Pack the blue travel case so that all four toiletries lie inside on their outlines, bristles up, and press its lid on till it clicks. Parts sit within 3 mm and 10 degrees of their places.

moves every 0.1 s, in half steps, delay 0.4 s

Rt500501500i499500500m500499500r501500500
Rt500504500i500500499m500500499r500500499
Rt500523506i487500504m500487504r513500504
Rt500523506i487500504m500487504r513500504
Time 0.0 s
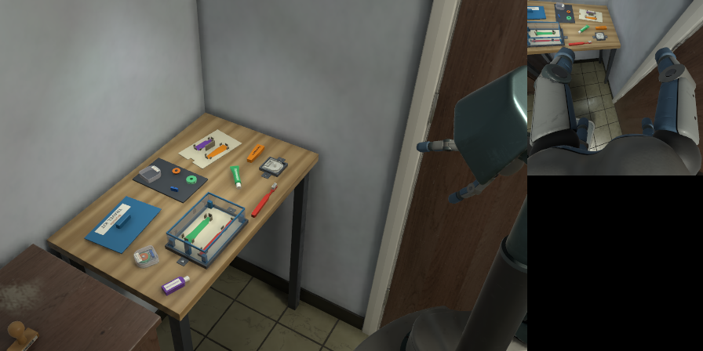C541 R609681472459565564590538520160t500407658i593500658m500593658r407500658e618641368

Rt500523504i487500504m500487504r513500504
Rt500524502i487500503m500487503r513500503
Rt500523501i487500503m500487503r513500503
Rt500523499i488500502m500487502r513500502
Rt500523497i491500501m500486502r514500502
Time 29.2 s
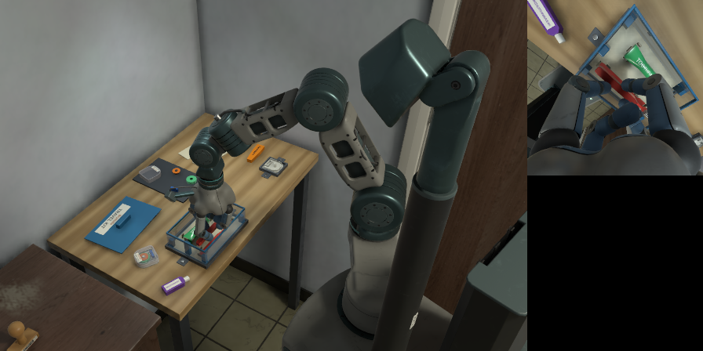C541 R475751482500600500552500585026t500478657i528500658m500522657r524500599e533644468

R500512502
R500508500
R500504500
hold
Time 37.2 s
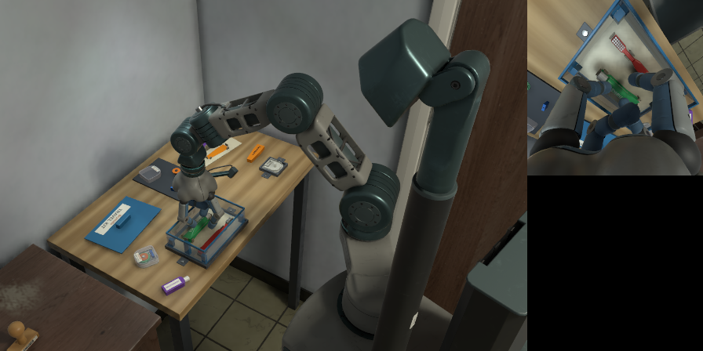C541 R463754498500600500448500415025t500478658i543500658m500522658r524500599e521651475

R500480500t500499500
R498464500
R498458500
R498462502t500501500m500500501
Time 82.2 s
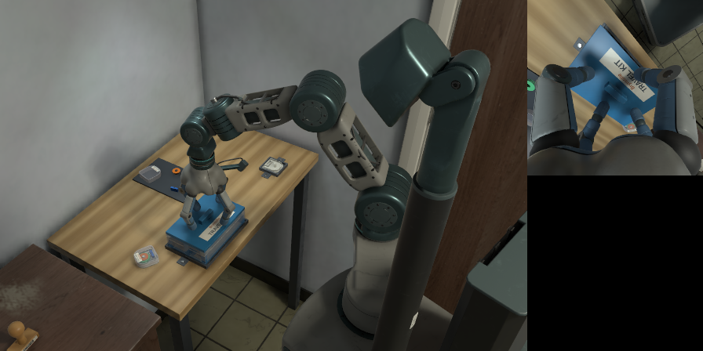C541 R469743492499600500447499415106t500436657i559500658m500562657r458500657e532647472

R504422496514500520500
R504414498520500528500r496500499
R504416498524500530500i501500500
R504424498522500528500
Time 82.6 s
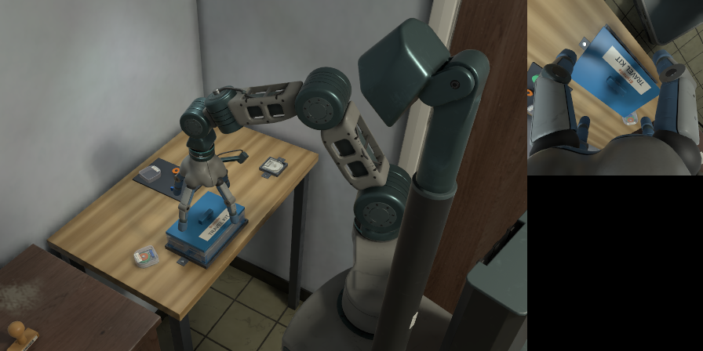C541 R469735493497600502447500415160t500409658i590500658m500590658r411500659e534645471

R502444498516500520500
R500466500512500514500
R498484500
hold
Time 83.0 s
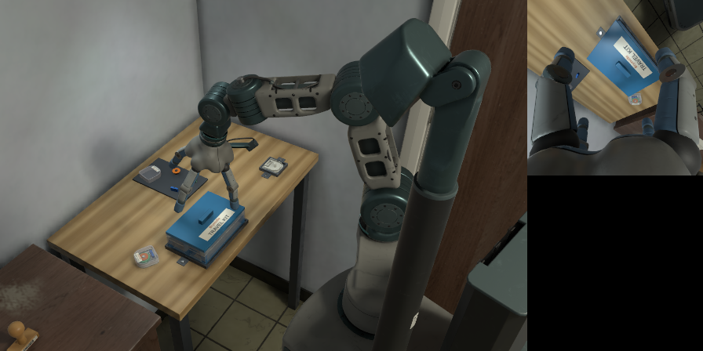C541 R469716492475595518447502415160t500406658i593500658m500594658r407500658e553637462

hold
hold
hold
hold
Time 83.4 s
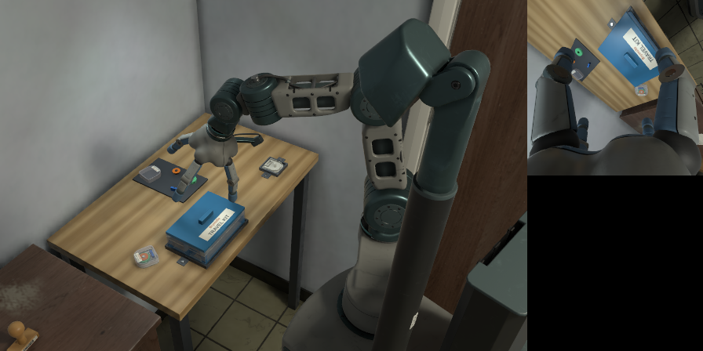C541 R469711492469592524447504416160t500406658i593500658m500594658r407500658e557636461

hold
hold
hold
hold
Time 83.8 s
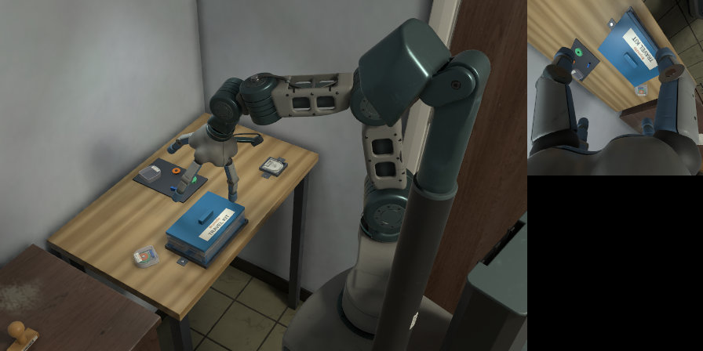C541 R469711492469592523447504416160t500406658i593500658m500594658r407500658e557636461

hold
hold
hold
hold
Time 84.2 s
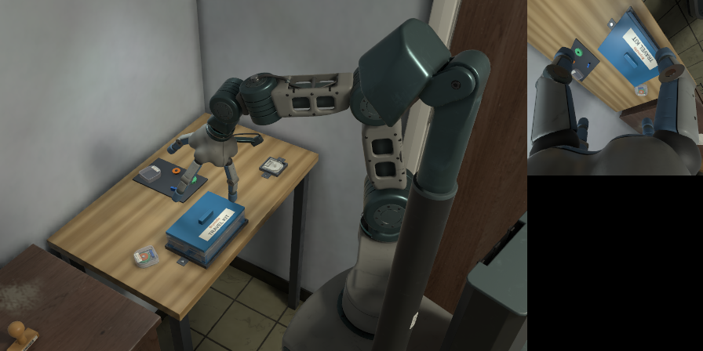C541 R469711492469592523447504416160t500406658i593500658m500594658r407500658e557636461

done
